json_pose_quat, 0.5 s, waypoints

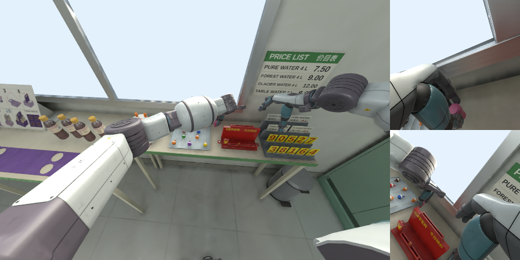R 569 -438 264, 10 2 -99, 98 15 10, 119, tips 21 -14 152, 30 130 154, 6 130 154. L 771 -250 82, 0 -1 -100, -99 -12 0, 20, tips 21 -37 153, 31 -78 154, 5 -77 154. Base. Camera 174 -13 679, 67 -10 -74, -15 -99 0
{"right": {"position": [0.569, -0.438, 0.264], "rotation": [0.033, 0.652, 0.756, 0.039], "gripper": 0.119, "thumb": [0.021, -0.014, 0.152], "index": [0.030, 0.130, 0.154], "middle": [0.006, 0.130, 0.154]}, "left": {"position": [0.771, -0.250, 0.082], "rotation": [0.001, 0.750, -0.662, 0.003], "gripper": 0.020, "thumb": [0.021, -0.037, 0.153], "index": [0.031, -0.078, 0.154], "middle": [0.005, -0.077, 0.154]}, "base": [0.000, 0.000, 0.000]}

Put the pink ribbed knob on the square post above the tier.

{"right": {"position": [0.569, -0.438, 0.265], "rotation": [0.033, 0.652, 0.756, 0.038], "middle": [0.006, 0.130, 0.155]}, "left": {"position": [0.769, -0.130, 0.128], "rotation": [0.001, 0.790, -0.613, -0.003], "gripper": 0.005, "thumb": [0.024, -0.062, 0.145], "index": [0.030, -0.060, 0.148], "middle": [0.006, -0.071, 0.152]}}
